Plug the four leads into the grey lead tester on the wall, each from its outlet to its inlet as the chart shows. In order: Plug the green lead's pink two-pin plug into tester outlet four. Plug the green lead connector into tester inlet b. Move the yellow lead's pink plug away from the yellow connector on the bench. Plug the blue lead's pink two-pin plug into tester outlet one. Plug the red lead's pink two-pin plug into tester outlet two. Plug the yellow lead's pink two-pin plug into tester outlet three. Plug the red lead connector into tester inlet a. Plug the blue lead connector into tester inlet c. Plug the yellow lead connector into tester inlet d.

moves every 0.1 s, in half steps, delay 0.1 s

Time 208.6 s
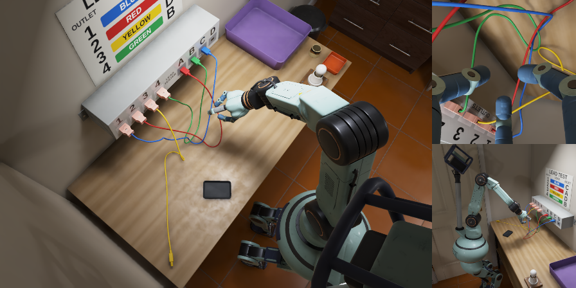C567 R509746376441580511489505401033t500475646i522512647m479512647e570635311

R459546393456508480500
R459546395457510478500
R459546395457510476500
R459544393459510476500
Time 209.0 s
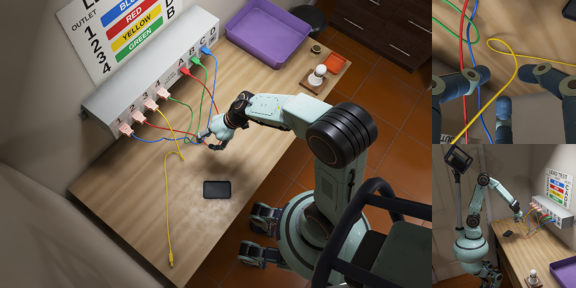C567 R500757350458589485478474406033t500475646i522512647m479512647e563637312

R459544391461512474500
R461542393462512470500
R459542391462512468500
R459542393464512469500
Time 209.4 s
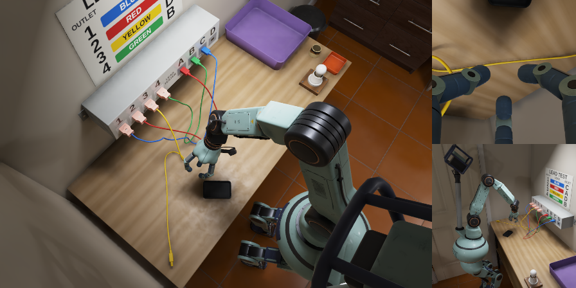C567 R493765328474590466465458416033t500475646i522512647m479512647e551643314

R459542393464512467500
R459542393465512465500
R457542393465512465500
R455542392465512463500
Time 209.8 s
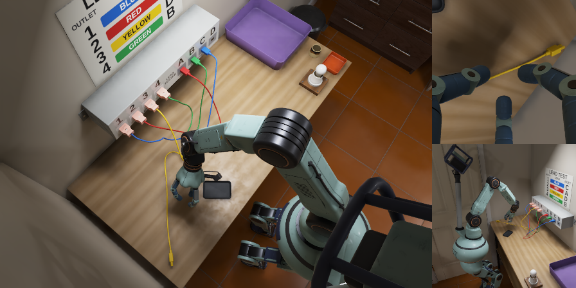C567 R484775301496582443443451434033t500475646i522512647m479512647e535654314

R457540395465512463500
R460538399467512465500
R464534416472512470500
R471528433477510475500
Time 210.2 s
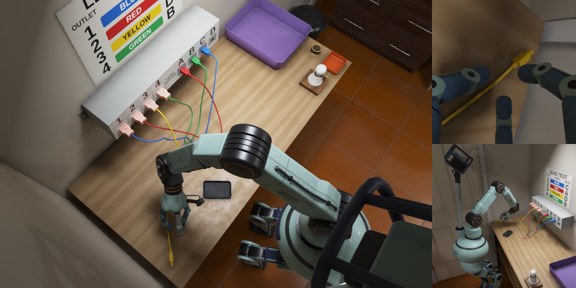C567 R476783280511567427426457449033t500475646i522512647m479512647e519671312

R478520454482506483500
R486512470487504490500
R494506487493504495500
hold
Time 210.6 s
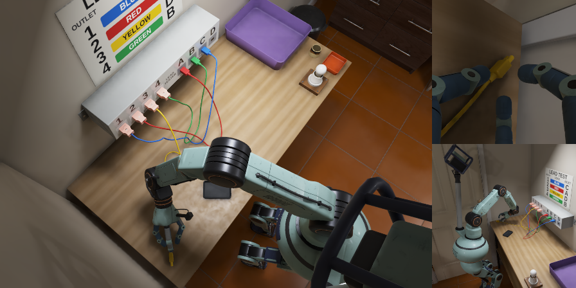C567 R473786272515559421420460455033t500475646i522512647m479512647e514678310

hold
R500502498i498499500m501499500
R499510492496500499500t500503499i495497498m505497498
R498520484492502499500t500511496i484491493m515491493
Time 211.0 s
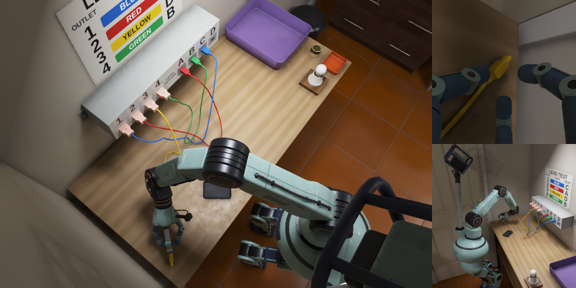C567 R473786272515558420420460456032t500476646i521512647m479512647e513680310

R497528475490502501500t500505498i493496497m507496497
R500532470492502501500t500498502i504502502m496502502
R502528470t500494503
R503520476m493504503
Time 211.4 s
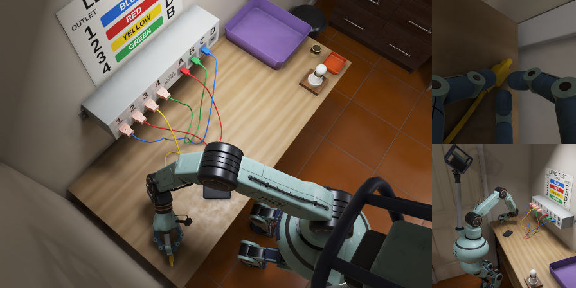C567 R473793266514553416419457459024t500478646i517509646m483510646e510685309

R502514484i503502501
R501508490
R501504496
hold
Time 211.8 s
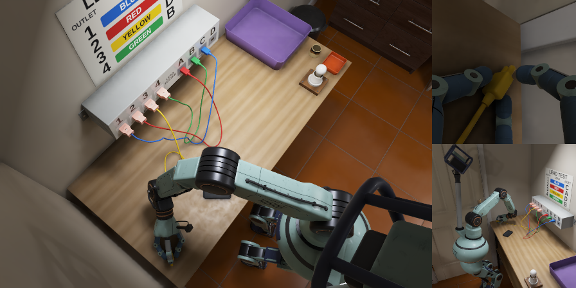C567 R473795263514553416419457460029t500478646i520511647m481511646e509686308

Rt500504501i494497500m504497501
Rt500510501i489494500m510494500
Rt500508501i492495500m508495500
R500502498t500511495i486492492m514492492
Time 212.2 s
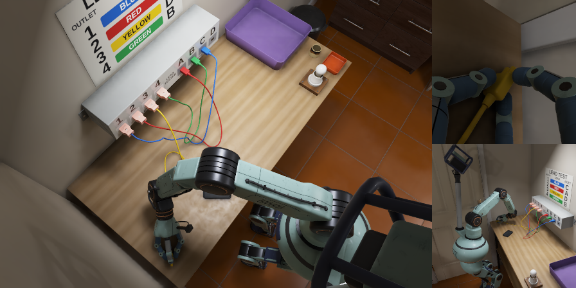C567 R473795263514553417419457460015t500485647i513508648m486508647e509687308

Rt500518489i477487483m524486483
R500500500t500518488i477487483m523486483
Rt500517490i479488486
Rm521485485
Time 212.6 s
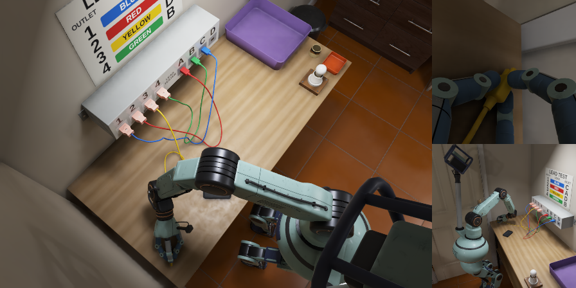C567 R474795263514553416419457460010t500487645i511506645m488508646e509687308

R500502500i479489486
hold
Rt500517490i478488485m522484483
Rt500520488i475486482m525482480
Rt500522486i473485478m528481477
Rt500523485i471484477m529480475
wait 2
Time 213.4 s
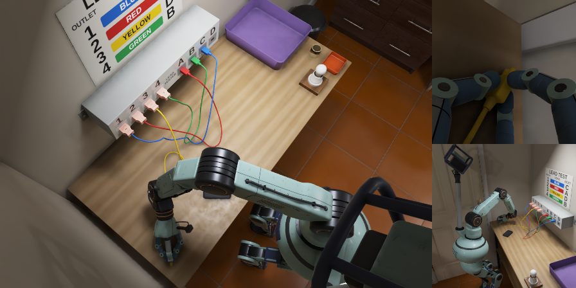C567 R474795263514553416419457460010t500488645i511506645m489508646e509687308

R500484500
R500466500500502500500
R502456502502508502500t500518490i478488484m523482482
R503454505503516505500t500515491i480490487m520483484
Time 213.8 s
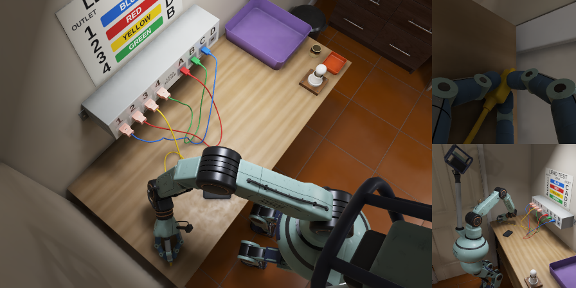C567 R473791263512553416419457461009t500488645i510506645m488508646e512681308

R505456507507532507500
R506462511511546508500t500516491
R507468519513552506500
R506470527514554504500
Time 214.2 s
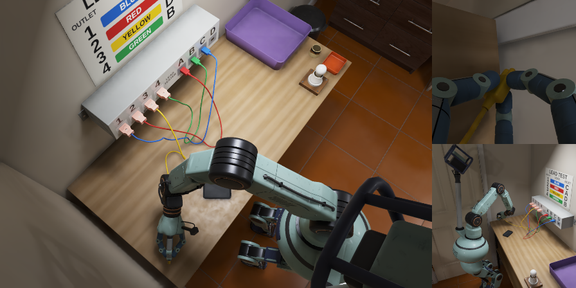C567 R474782265487559420413455481010t500487645i510506645m488507646e522665307

R507470535516556500500i481491487
R508472544516554498500t500518490i480490486m522483483
R509474552515554496500t500521488i477488483m525482480
R512476558515554496500t500520488i478489484m524482481
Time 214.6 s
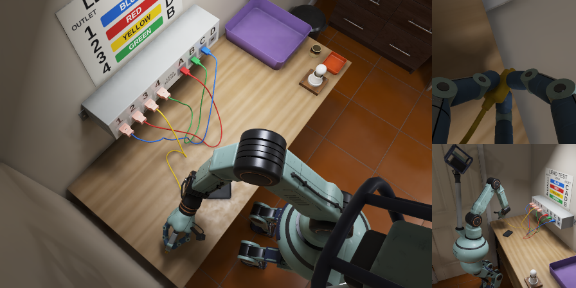C567 R474776274457567439412455512010t500487645i510506645m488507646e535652305

R515476565515554494500i477488483m525482480
R518474573517554492500t500523486i474486480m528480476
R521472580518554490500t500524485i473486479m529479475
R522470584516554488500
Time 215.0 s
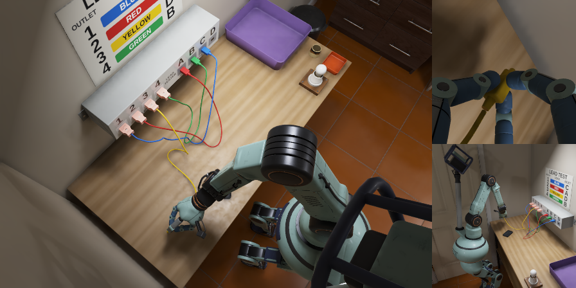C567 R478770292441576473422455545009t500487645i510505645m488507646e548642302

R523466590514554486500
R525460594512554486500
R527456595510554485500
R530452599508554485500
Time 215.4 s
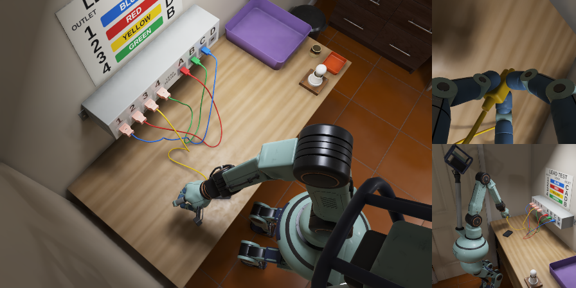C567 R484762313444583503441458569009t500487645i510505645m488507646e562635299

R534448602504554484500
R537442606498556484500
R541442607492554483500
R545444606488552484500
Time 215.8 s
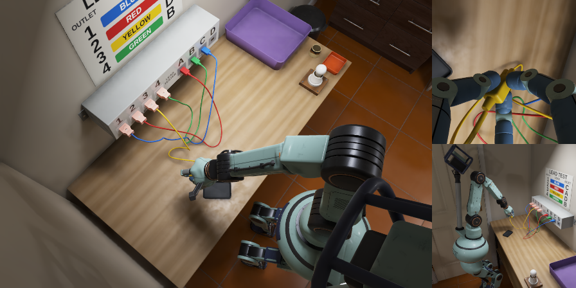C567 R493751335460589521468465588009t500487645i510505645m488507646e572632297

R551450608486552488500
R553456609481548493500
R557460611476546499500
R558462613473544502500t499524485m529478474
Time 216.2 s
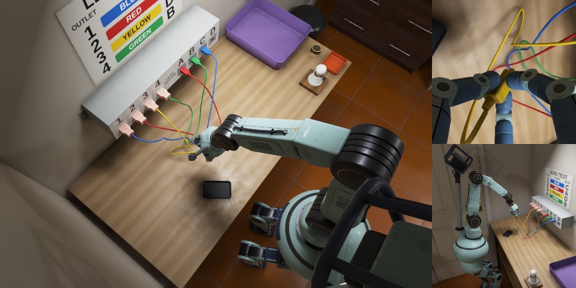C567 R505742358473595519500481598009t500487645i510505645m488507646e574632299

R556464613475540508500
R554468613473538516500
R554470615474536525500
R554472615475532533500
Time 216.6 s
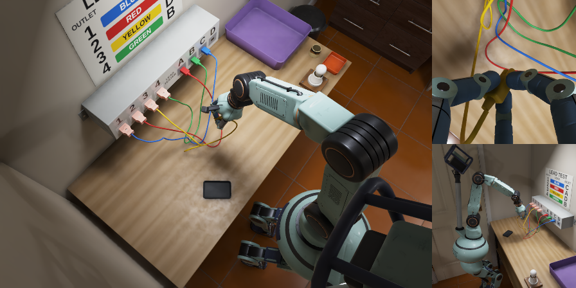C567 R515736379468594508527501596009t500487645i510505645m488507646e572634309

R551476612478530539500
R547480610480530544500t499524485i474486480
R542488603479528546500
R535494596481524548500
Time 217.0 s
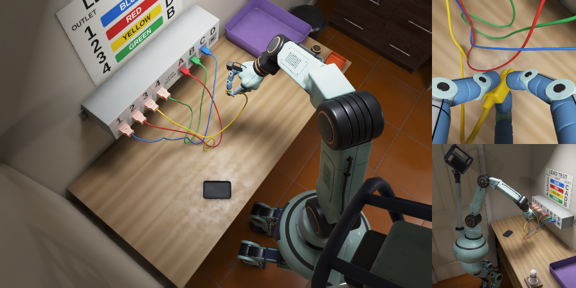C567 R526730406439579501544532584009t500487645i510505645m488507646e574640328

R526500587481522550500
R519506579480522552500
R512512574478520551500
R506516572478520551500
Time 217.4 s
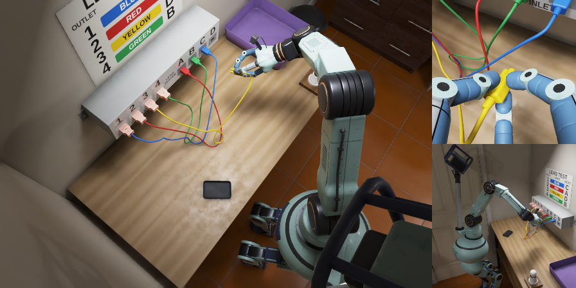C567 R530730422417555503540557572009t500487645i510505645m488507646e580651348

R500520569480518554500
R493524566480518554500t499524485i475487481m529478473
R479526564480516552500
R463524559483514548500
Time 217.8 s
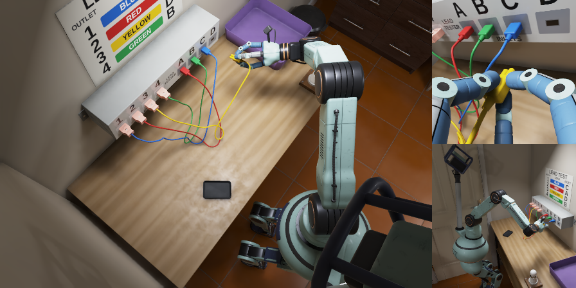C567 R529733437402520509522580556009t500487645i510505645m488507646e583668365

R452516550489508533500
R450508539493504517500t499524484
R458502526497502508500
R469502518
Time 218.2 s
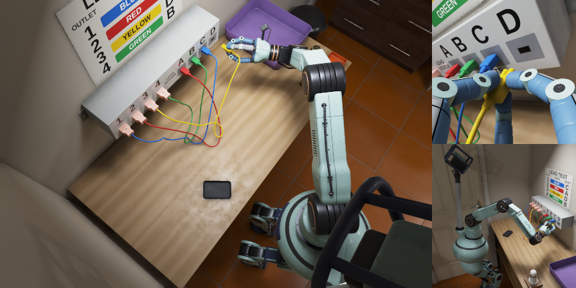C567 R519735448401500513506587549009t500487645i510505645m488507645e579680372

R482502510t499522486i478488484m527479475
R493502503500502500500t499517490i484492490m521481482
R498500500t499517490
Rt499517490
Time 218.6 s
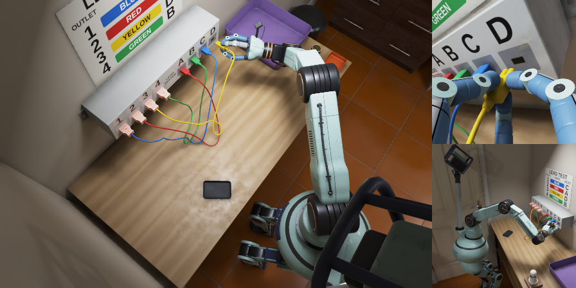C567 R517735449401500514507587549010t500487645i510505645m487506646e578681372

Rt499518490i485492490
hold
R495500503
R493500507
R493502509
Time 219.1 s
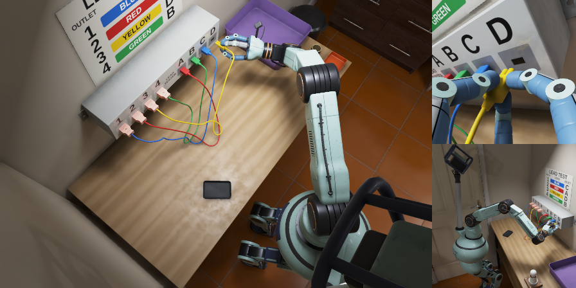C567 R516735450401500514507587549010t500486645i510505645m487506646e578682372

R493502507
R493500507
R493500507500502498500
R493500507
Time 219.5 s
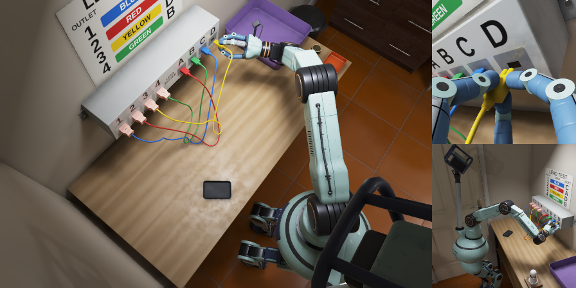C567 R515736451401500514507587549010t500486645i510505645m487506646e577683373

R491500507t499518490i485493491m522481481
R491500507t499518490
R493500507t499518490i486493491
R493500507t499518490
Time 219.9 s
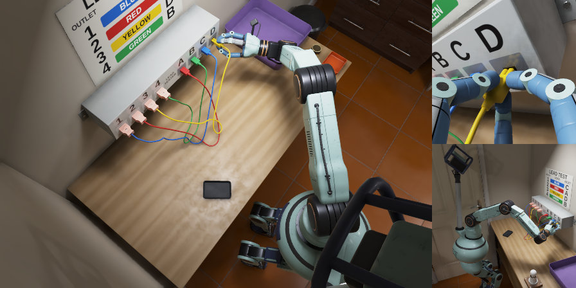C567 R513736453401501514508587549010t500486645i510505645m487506645e577684373

R491500507t499518490
R489502508t499520489i484491490m524480479
R487502508t499523486i481489487m527479475
R484500510t499525484i478488484m530478472
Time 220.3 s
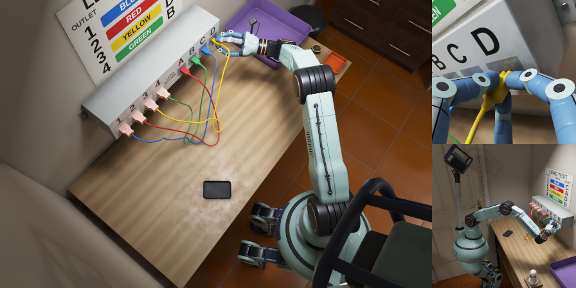C567 R512736454401501514508587549009t500486645i510505645m487506645e576685374

R484500510t499526484
R485500508t498525484m529478474
R498502502t498524485
R498502500t498524485i479489485
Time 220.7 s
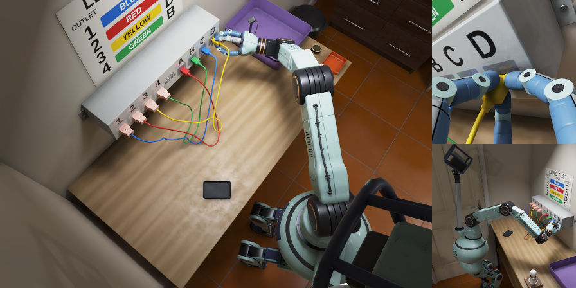C567 R512736455401501514508587549009t500486645i509504645m487506645e576686374

Rt498524485
Rt498524485
Rt498524485i479489485
Rt498524485
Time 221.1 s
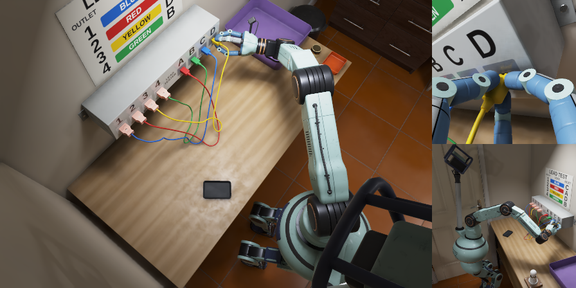C567 R512736455401501514508587549010t500486645i509504645m487506645e576686374

R500500500t498524484
Rt498524485
Rt498525484
Rt498525484i480489485
Rt498524485
Rt499514493i488494493m518487488
Rt500501499i499499499m502498499
Rt500498500i502501500m499501500
Rt500497500i502501500m498501500
Ri502501500
hold
R501500496500504500500
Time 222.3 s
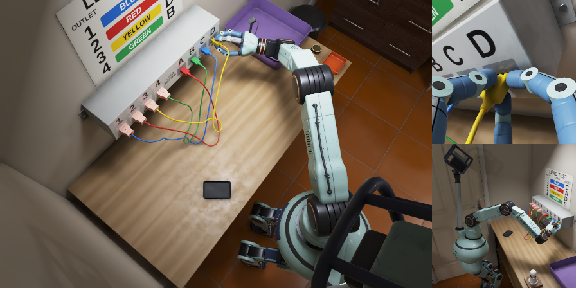C567 R512736455401501514508587549015t500483645i512506645m485508646e576686374

R506500489500516502500
R511498479500528502500
R516500470500538500500t500501500
R519500468511538494500
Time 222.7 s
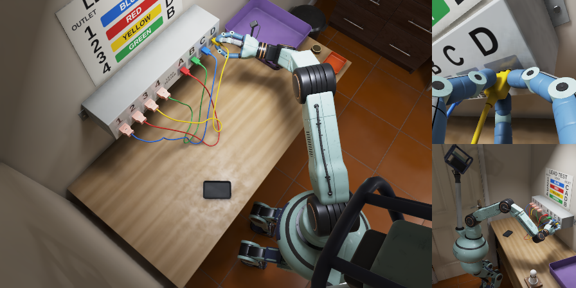C567 R513736452404500529514587548016t500483645i512506645m485508646e574675368

R516500476531534480500
R508500485552526465500
R501500490565516455500i502502500
R501500496570510451500t500498501i503503501m499501501
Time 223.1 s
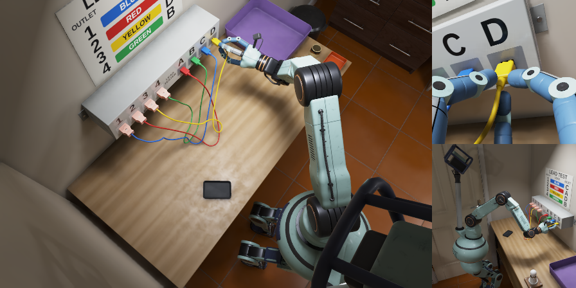C567 R516736448414504551540566564015t500484645i512506645m485508646e571665360

R500498498568506451500i504503501m499502501
R498500498561504456500t500499501i501501501m500501500
R498500500550504465500t500503499i495497499m505498498
R498500500534502477500t500504500i497498501m504498500
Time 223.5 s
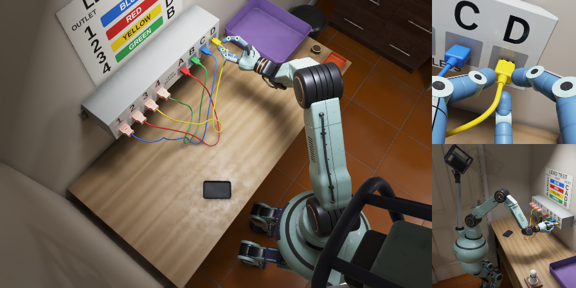C567 R517736448418506557557514581020t500482646i515509646m484509646e570663358

R500500500516502490500t500504501i497498501
Rt500503501i497499501m502499501
R500500500500500500500t500504500i496498500m504498500
Rt500506500i495497500m504498500
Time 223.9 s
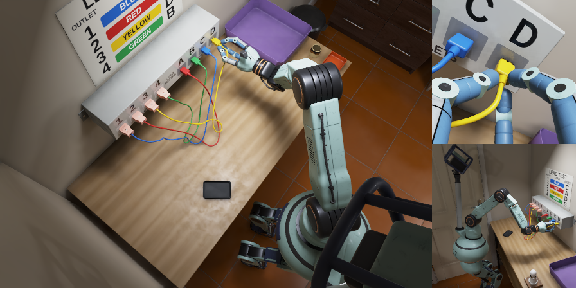C567 R516736447419506558558500581009t500487647i510506647m489506646e569663358

Ri495497500m504498500
Rt500501500i498499499m501500500
Rt500506497i491495495m508495496
Rt500511495i486492492m513492493
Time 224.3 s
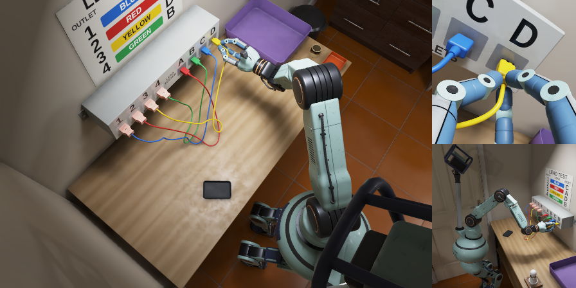C567 R517736448419506558558500581004t500490647i508504647m491506647e570663357

Rt500512494i486492492m514492492
Rt500509496i489494494m511493494
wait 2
R498500502t500509495
R495500505
R491500507i488494493m512493493
R487500508t500511494i487493492m513492492
R484500512t500512494i486492491m514491491
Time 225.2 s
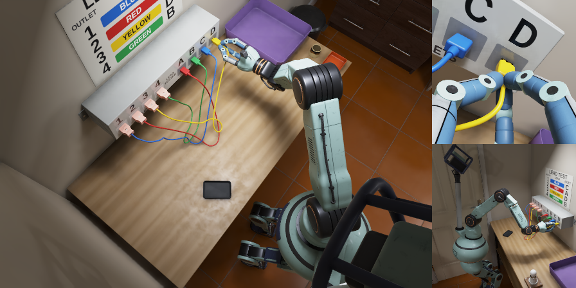C567 R516736448419506558558501581002t500491647i507504646m491506647e569663358

R482500514i485492491m515491491
R480502515
R477502517
R478502515
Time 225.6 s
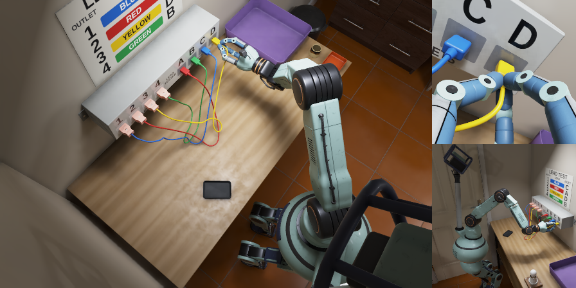C567 R515736449419506558558501581002t500491647i507503646m491505646e569664358

R475502519
R471502520
R468502524
R493506505
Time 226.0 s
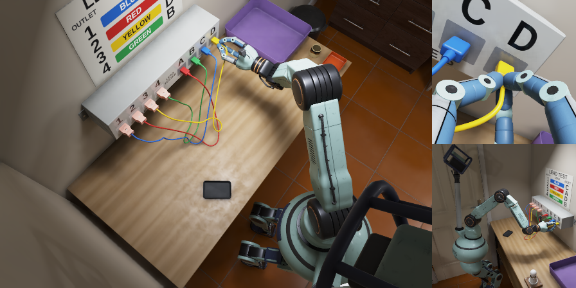C567 R515735449419506558558501581002t500491646i507503646m491505646e569664358

R493504505
hold
hold
hold
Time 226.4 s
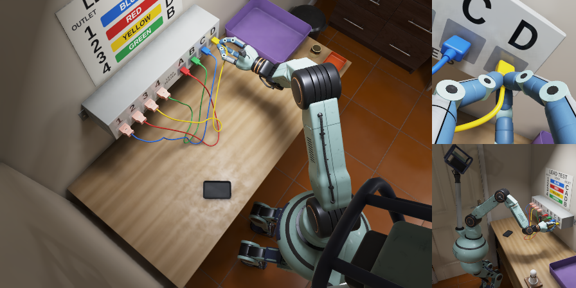C567 R515736449419506558558500581002t500491647i507503646m491505646e569664358

hold
R498502502
hold
hold
hold
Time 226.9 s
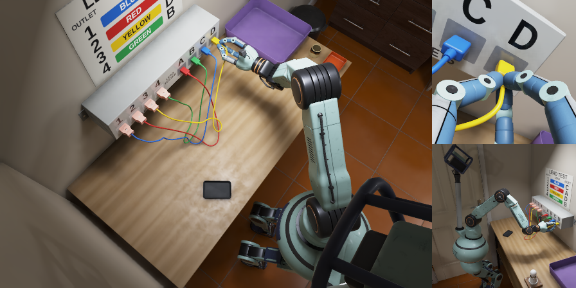C567 R515736449419506558558500581002t500491647i507503646m491505647e569664358

R500500502
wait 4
R500500500
hold
hold
hold
R498500502i486493491m514491491
R493502503t500507496i492496495m509495495
R491502505t500499498i501501498m500499498
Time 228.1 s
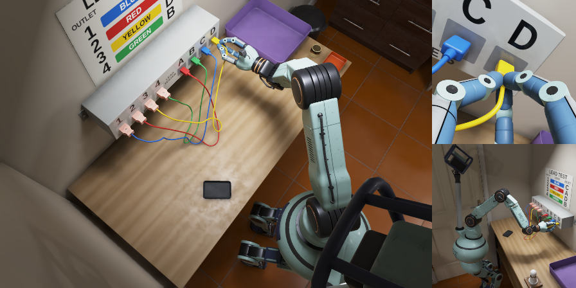C567 R515736449419506558558501581002t500490647i507503646m491505647e569664358

R491502505t500494500i506504500m496502500
Rt500494500i506505500m495502500
Rt500495501i507505502m495503501
Rt500498500i507505503m495503502
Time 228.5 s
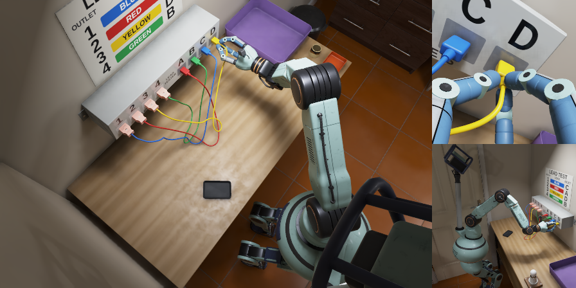C567 R515736449419506558558501581010t500484647i510505644m489507645e569664358

Ri507505503m495503502
Rt500501500m499500501
Ri508505504m501499500
R500498500t500491500i516511504m494503500
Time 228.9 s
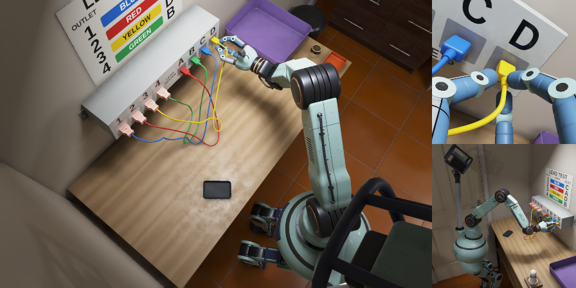C567 R515736449419506558558501581014t500484647i511506644m485508647e569664358

R507498495t500483500i526517503m486508500
R518494488t500484500i522513501
R531488484498500498500i507504499
R537478483497500495500i498498499
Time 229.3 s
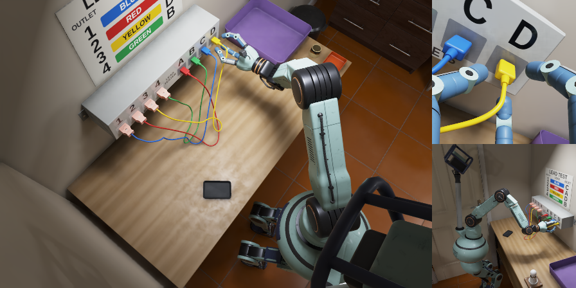C567 R519734447419507558559501581052t500468647i534520647m473516647e571661356

R537468483495500493500i495496499m498501499
R541458482495500493500
R544446476495498495500
R545434470
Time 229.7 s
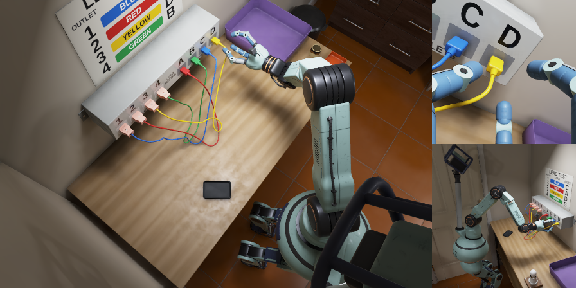C567 R526727444419512558559501581050t500467647i529517646m472516646e576652349

R545428466
R541434468500500498500
R534444473
R525456479
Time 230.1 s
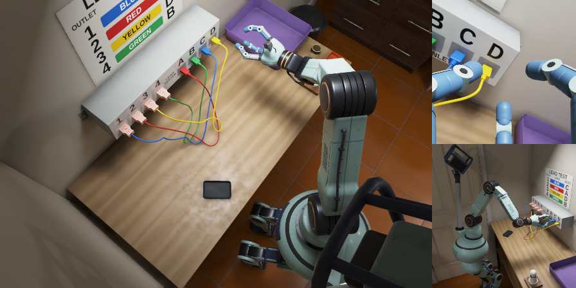C567 R536713437420513558558500581050t500467647i529517646m471517646e580643337

R518470486
R511482492
R505490497
hold
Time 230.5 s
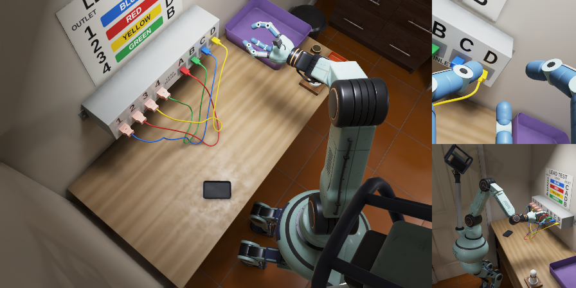C567 R539707434419513558558501581050t500467647i529517646m471517646e581641332

hold
hold
hold
hold
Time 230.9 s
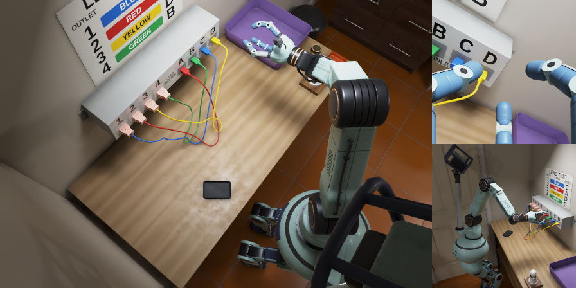C567 R539706434419513558558501581050t500467647i529517646m471517646e581641332

hold
hold
hold
hold
